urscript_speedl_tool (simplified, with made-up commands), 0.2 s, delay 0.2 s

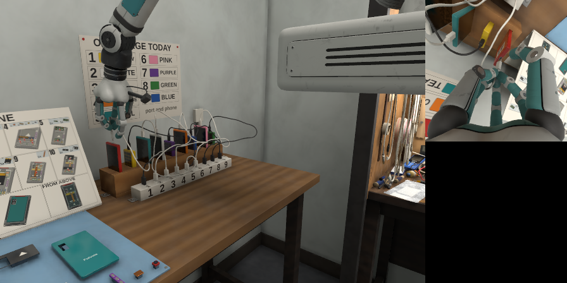R -301 145 831, -23 94 24, -91 -13 -40, 0, tips 0 -6 144, 48 -16 147, 5 5 144, -6 10 146, -10 -1 146. Base. Camera 354, 0 23 97, 100 1 0

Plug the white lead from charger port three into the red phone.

speedl(in_tool([0.003, -0.002, 0.003, -0.14, 0.01, -0.21]), a=5)
rq_move(255)
set_thumb([0.000, 0.000, 0.000])
set_index([0.000, 0.000, 0.000])
set_middle([0.000, 0.000, 0.000])
set_ring([0.000, 0.000, 0.000])
set_little([0.000, 0.000, 0.000])
set_base([0.000, 0.000, 0.00])
